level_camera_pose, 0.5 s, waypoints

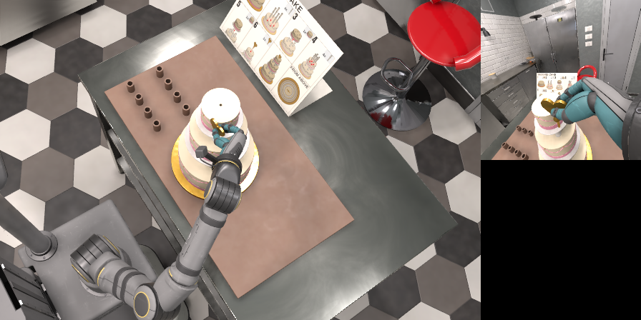R 43 1121 536, -47 56 68, 82 0 57, 1, tips 13 31 104, 17 45 105, 3 45 105. Base. Camera 1570, 8 92 38, 100 -8 0
R511780384453556568582500557001t500500500i500500500m500500500 B500500500

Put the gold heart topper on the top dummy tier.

R513777408456556570586505551000t502512495i500491496m500497498
